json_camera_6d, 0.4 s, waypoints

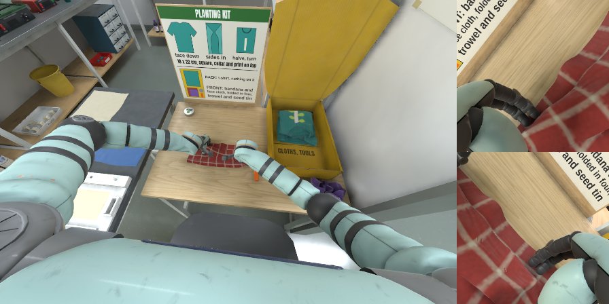R 54 10 754, 0 53 85, 4 -85 53, 60, tips 13 3 105, 18 76 106, 4 76 105. L -109 -17 774, 1 53 85, -21 83 -52, 50, tips 13 -8 104, 18 -71 105, 3 -71 105. Base. Head 7 55. Camera 1442, -1 -52 -85
{"right": {"position": [0.054, 0.010, 0.754], "rotation": [-0.999, -0.036, 0.026, 0.044, -0.846, 0.531], "gripper": 0.060, "thumb": [0.013, 0.003, 0.105], "index": [0.018, 0.076, 0.106], "middle": [0.004, 0.076, 0.105]}, "left": {"position": [-0.109, -0.017, 0.774], "rotation": [0.977, 0.175, -0.118, -0.211, 0.831, -0.515], "gripper": 0.050, "thumb": [0.013, -0.008, 0.104], "index": [0.018, -0.071, 0.105], "middle": [0.003, -0.071, 0.105]}, "base": [0.000, 0.000, 0.000], "head": [0.116, 0.968]}

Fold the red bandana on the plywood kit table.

{"right": {"position": [0.055, 0.011, 0.756], "rotation": [-0.999, -0.036, 0.026, 0.044, -0.846, 0.531], "gripper": 0.061, "thumb": [0.013, 0.002, 0.105], "index": [0.018, 0.076, 0.106], "middle": [0.004, 0.077, 0.105]}, "left": {"position": [-0.110, -0.016, 0.775], "rotation": [0.978, 0.175, -0.118, -0.211, 0.830, -0.516], "gripper": 0.050, "thumb": [0.013, -0.008, 0.104], "index": [0.018, -0.071, 0.106], "middle": [0.004, -0.071, 0.106]}, "base": [0.000, 0.000, 0.000], "head": [0.116, 0.968]}
